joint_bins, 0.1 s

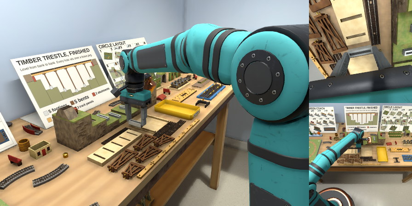R joints -24 5 99 0 76 60, 652 257 55, 0 0 -100, 59 80 0, 58. Base. Camera -134 241 445, 92 -6 -38, -7 -100 -1

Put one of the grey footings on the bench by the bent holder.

128 129 130 128 125 128 121 128 128 128
